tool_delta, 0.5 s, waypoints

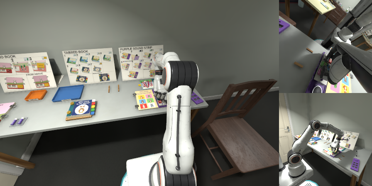R 173 614 565, -2 100 5, 15 6 -99, 5, tips 25 47 155, 26 83 156, 9 64 89, -14 61 80, -31 59 72. Base. Camera 639, 0 70 71, 100 0 0

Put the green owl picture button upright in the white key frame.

R500500501500500500502t500500500i500503500m500500500r500500500l501500500 B500500500
